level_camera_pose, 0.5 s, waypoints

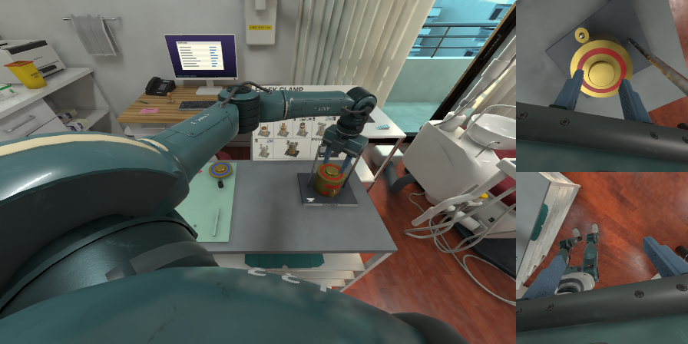R 455 65 -29, 0 100 0, 74 0 -67, 110. L 252 413 447, 0 100 -1, 69 -1 -72, 51. Base. Head 42 45. Camera 541, 0 71 71, 100 0 0
R614516243500600500574500433110 L563603362500600499569499428051 B500500500 E500500

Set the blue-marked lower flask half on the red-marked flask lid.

L556573361500600500569500428090
